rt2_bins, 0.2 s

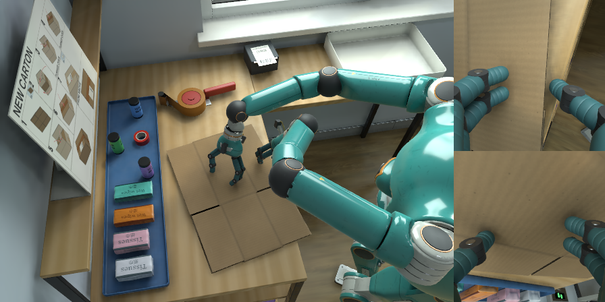R 630 35 34, 3 46 -89, -98 19 7, 70, tips 0 -44 145, 12 43 147, -12 43 146. L 516 -94 27, 44 4 -90, -67 -66 -36, 40, tips 0 29 145, 12 -29 147, -12 -29 147. Base. Camera 322 666 1144, 25 -53 -81, -92 -40 -2

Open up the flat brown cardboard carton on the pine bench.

0 128 128 128 128 128 128 113 128 128 128 128 128 128 128 128 128 129 129 129 128 128 128 169 128 129 128 128 128 128 128 128 128 128 128 128
